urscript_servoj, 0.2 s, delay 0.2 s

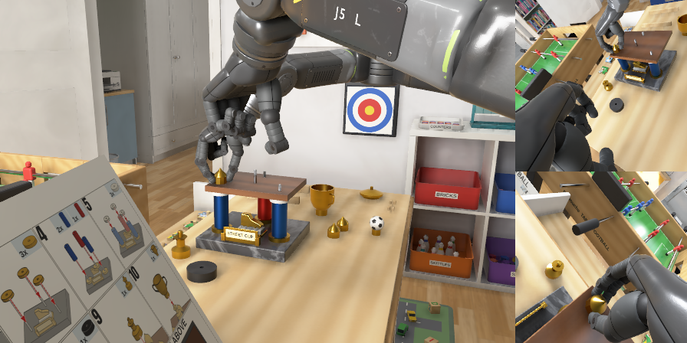R joints 110 52 -102 89 72 -58 45, 629 -294 884, 0 0 -100, 100 -1 0, 16, tips 13 31 124, 23 63 125, 6 61 124, -10 40 58, -21 40 53. L joints 105 26 -75 76 104 -72 -7, 569 25 1000, -12 -7 -99, -49 87 0, 28, tips 16 -17 107, 16 -76 108, 6 -44 74, -10 -40 66, -21 -39 60. Torso joints 189. Base. Camera 596 604 1125, -4 -97 -25, -100 5 0
servoj([1.9145, 0.9099, -1.7845, 1.5595, 1.2495, -1.0136, 0.7855]) # right
rq_move(213) # right
set_thumb([0.013, 0.031, 0.124]) # right
set_index([0.023, 0.063, 0.125]) # right
set_middle([0.006, 0.061, 0.124]) # right
set_ring([-0.010, 0.040, 0.058]) # right
set_little([-0.021, 0.040, 0.053]) # right
servoj([1.8303, 0.4538, -1.3146, 1.3253, 1.8188, -1.2617, -0.1239]) # left
rq_move(182) # left
set_thumb([0.016, -0.017, 0.107]) # left
set_index([0.016, -0.076, 0.108]) # left
set_middle([0.006, -0.044, 0.074]) # left
set_ring([-0.010, -0.040, 0.066]) # left
set_little([-0.021, -0.039, 0.060]) # left
set_torso([0.189])
set_base([0.000, 0.000, 0.0000])

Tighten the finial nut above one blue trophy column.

servoj([1.9221, 0.6791, -1.8139, 1.4585, 1.0895, -1.5240, 1.6714]) # right
rq_move(252) # right
set_thumb([0.019, 0.056, 0.114]) # right
set_index([0.021, 0.052, 0.121]) # right
set_middle([0.006, 0.052, 0.120]) # right
set_ring([-0.010, 0.041, 0.057]) # right
set_little([-0.021, 0.041, 0.051]) # right
servoj([1.8295, 0.4521, -1.3150, 1.3223, 1.8187, -1.2615, -0.1256]) # left
set_base([0.000, 0.000, 0.0004])
